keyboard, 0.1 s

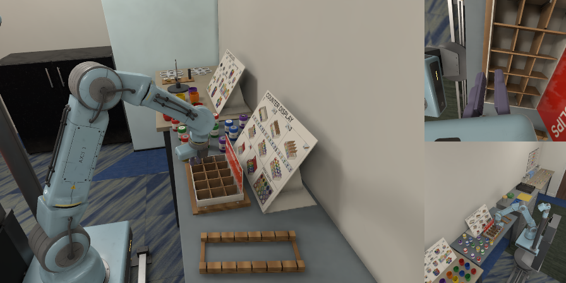R -77 575 814, -13 96 24, 87 -1 49, 15. Base. Camera 694, -2 52 85, 100 4 0

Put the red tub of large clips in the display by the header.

B 0 21 0.0
